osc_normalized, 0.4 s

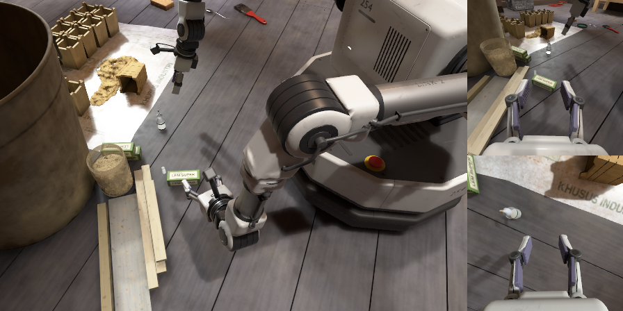R 478 -470 122, 31 -10 -95, -31 -95 0, 49. L 554 -27 169, 8 -93 -35, -100 -9 -1, 57. Camera 681 457 880, -26 -57 -78, -91 41 1

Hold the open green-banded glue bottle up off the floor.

[0.078, 0.098, 0.010, 0.000, 0.000, 0.000, 0.10, 0.000, 0.000, 0.000, 0.000, 0.000, 0.000, -0.19]
